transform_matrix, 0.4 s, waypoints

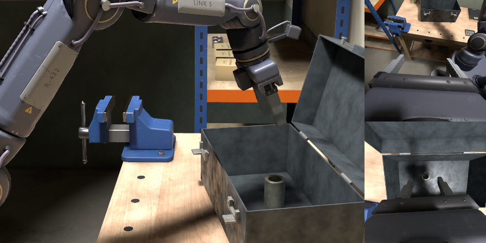R 360 -705 1083, 9 -34 -94, -96 -27 0, 64. L 362 37 1204, 10 -78 -62, -99 -11 -2, 110. Camera -767 -571 1461, 94 4 -33, 4 -100 -1
right matrix: 0.250 -0.964 0.090 0.360 -0.902 -0.266 -0.340 -0.705 0.351 0.003 -0.936 1.083; gripper: 0.064
left matrix: 0.052 -0.994 0.097 0.362 -0.617 -0.109 -0.779 0.037 0.785 -0.019 -0.619 1.204; gripper: 0.110

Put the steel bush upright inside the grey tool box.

done
